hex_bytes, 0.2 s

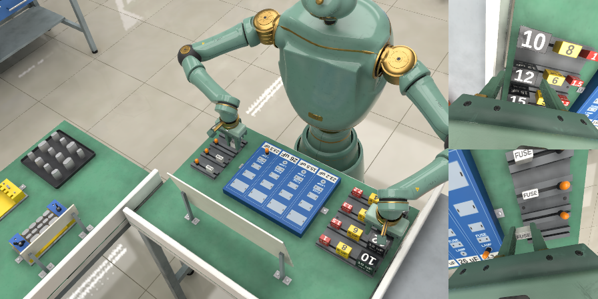R -117 1265 1080, 0 100 0, -79 0 61, 29. L 329 1245 647, 0 100 1, -79 0 62, 73. Base. Camera 1333, -9 76 64, 99 12 0

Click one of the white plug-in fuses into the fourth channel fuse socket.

7A15837DC800800800FEE800800800800800800561800800800
